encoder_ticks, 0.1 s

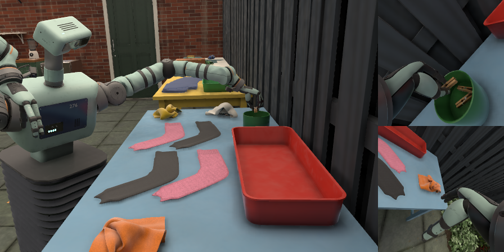R joints 146 97 -93 132 -117 97 -142, 461 -232 224, 0 0 -100, 100 -3 0, 81, tips 13 -10 103, 18 89 104, 3 90 105. L joints 31 108 -26 71 99 -41 40, 559 697 98, 19 12 -97, -82 -53 -22, 8, tips 13 -28 105, 18 -47 106, 4 -49 105. Torso joints 107. Base. Camera 1221 -502 425, -64 71 -29, 75 66 -4
3712,3151,990,3554,720,3152,435,81,13,-10,103,18,89,104,3,90,105,2395,3273,1757,2860,3176,1581,2498,8,13,-28,105,18,-47,106,4,-49,105,107,0,0,2048

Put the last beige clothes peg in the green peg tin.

3712,3151,990,3554,720,3152,435,81,13,-10,103,18,89,104,3,90,105,2398,3262,1759,2853,3176,1578,2492,0,15,-43,100,17,-35,102,4,-45,103,107,0,0,2048
